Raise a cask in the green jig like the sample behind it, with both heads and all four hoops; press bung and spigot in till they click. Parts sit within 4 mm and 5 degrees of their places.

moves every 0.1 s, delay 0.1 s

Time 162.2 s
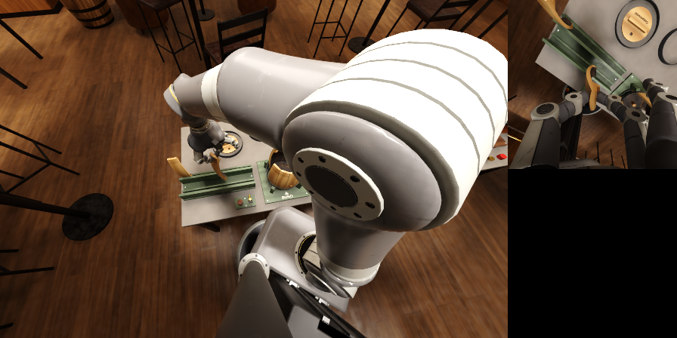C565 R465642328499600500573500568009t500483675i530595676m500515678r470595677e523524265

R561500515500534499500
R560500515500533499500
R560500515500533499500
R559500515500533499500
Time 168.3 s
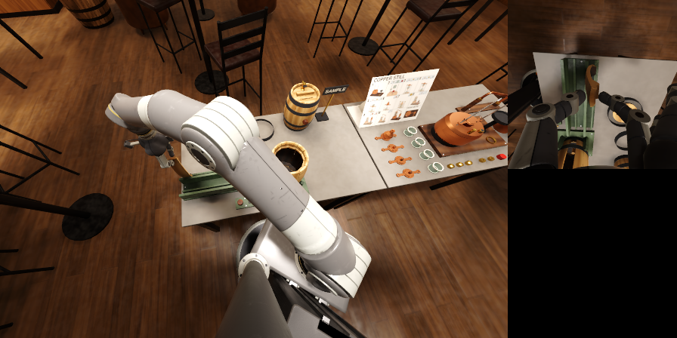C565 R409664336500600500481500598021t500477676i530624657m500521678r470624657e487558289

R501502500t500505500m500495500
Rt500505500m500495500
Rt500501500m500499500
Rt500505498i500497503m500490496r500498501
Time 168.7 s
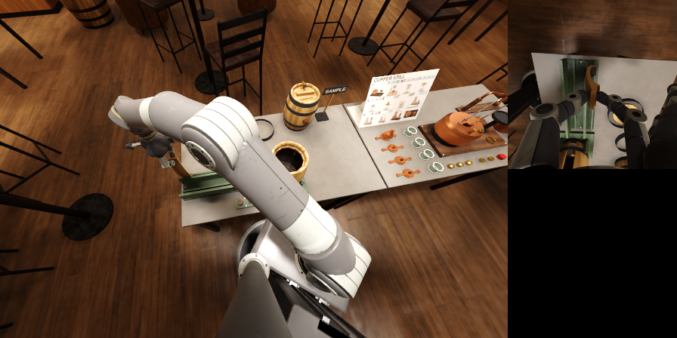C565 R409665337500600500481500598012t500481676i530624657m500517679r470625657e487558289

R500499500t500511495i500493506m500482492r500495505
R500495500t500515493i500493506m500477489r500491507
R500487500t500514494i500492506r500491507
R501474500t500515494i500492506m500477490r500492506
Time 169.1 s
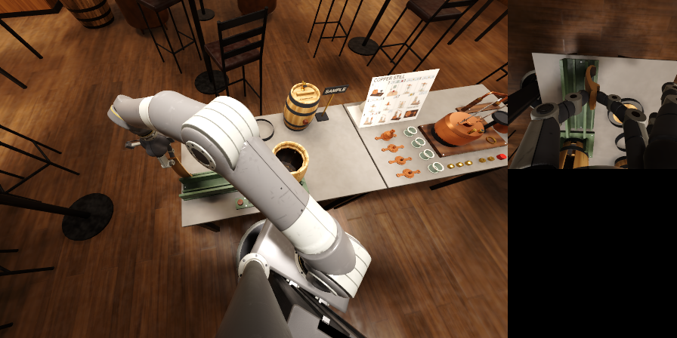C565 R409664336500600500481500598009t500483675i530618662m500515677r470617664e487558289

R502464499500501500500i500492506r500492505
R508460499500503500500i500492505r500492505
R517461499500506500500i500492505r500493504
R531469500500512499500i500492505m500478490r500492505
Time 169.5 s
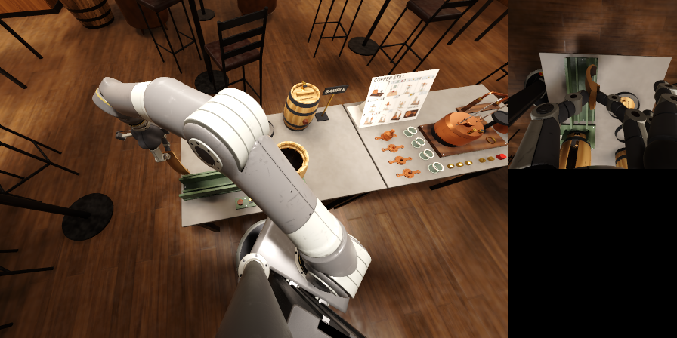C565 R412649336499600500485500599009t500483675i530609669m500515678r470607670e491552287

R543480499500517499500i500492505r500493504
R552491499500521500500i500492504e529470482
R558497498500524500500
R560499498499525499500r500498501
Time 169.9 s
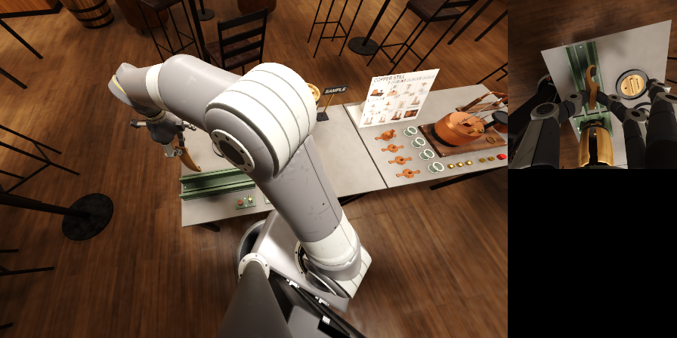C565 R431642336499600501513499599009t500483675i530599675m500515678r470600674e503539280

R561500499499526499500i500496501r500498501
R561500499500526499500
R560500498500525499500
R560500498499525500500
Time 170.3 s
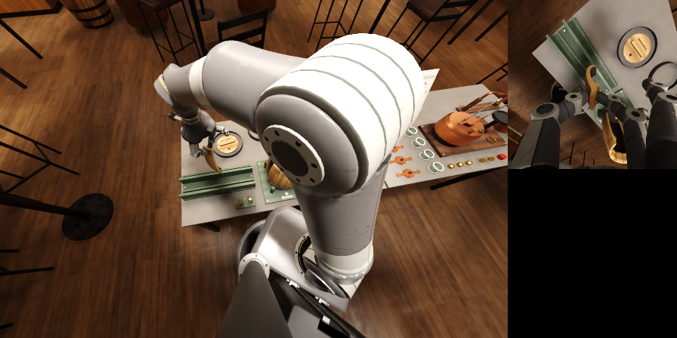C565 R458642335500600501550500586009t500483675i530594676m500515678r470598675e517528272

R560500499499525500500
R561499499500525499500
R560499498500525499500
R559500498500525499500
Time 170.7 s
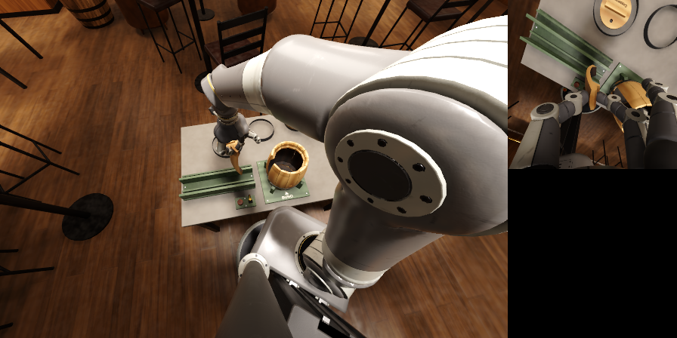C565 R485642335499600500579500561009t500483675i530594676m500515678r470598675e530522264

R559500499499525499500
R554500499499523499500
R546500499500519499500
R532500500500513499500
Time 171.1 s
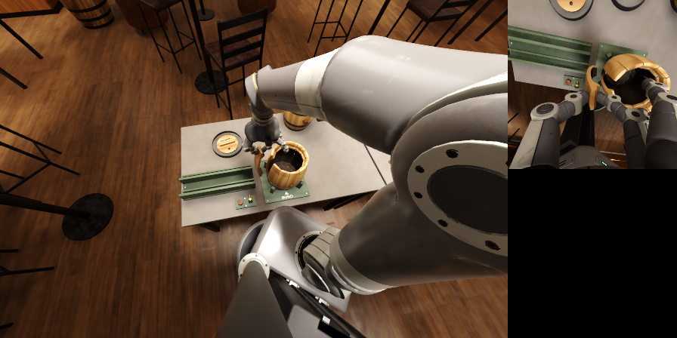C565 R509642334499600500596501528009t500483675i530594676m500515678r470598675e539519258

R518499500500508499500
R508500500
hold
hold
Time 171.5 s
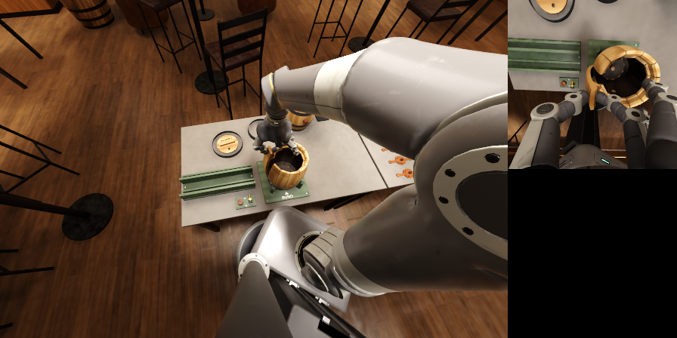C565 R517642334500600500598500518009t500483675i530594676m500515678r470598675e542518256

hold
R503501501
R506504502500501500500
R509512503
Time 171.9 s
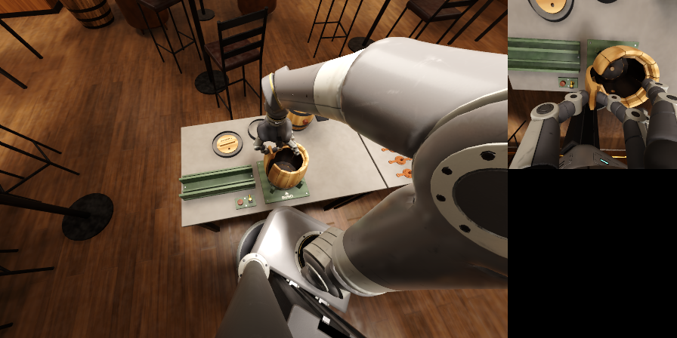C565 R518642335500600500598500518009t500483675i530594676m500515678r470598675e542518256

R509519503
R507525502
R504529501500500500500
R503528500
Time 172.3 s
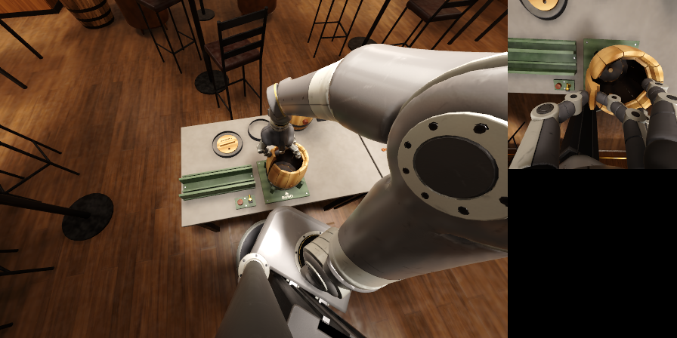C565 R521652336500600500599500517009t500483675i530594676m500515678r470598675e540520261

R502525500
R501520500
R501515500
R501509500
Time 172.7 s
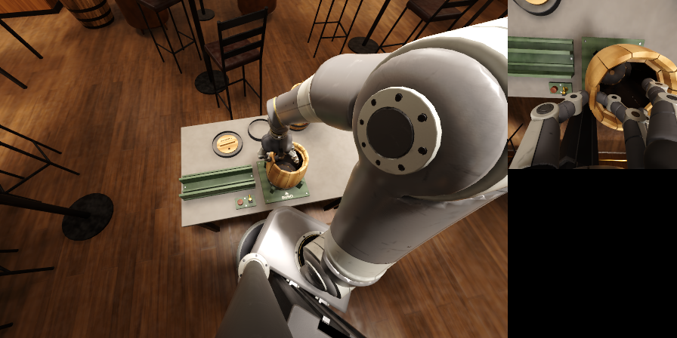C565 R522662336500600499598500517009t500483675i530594676m500515678r470598675e536522268

R501504499t500511496m500483493r500499500
R500501500t500504499m500494498
R500501500t500499500m500501500r500501500
Rt500498500m500502500r500501500
Rt500497500m500503500
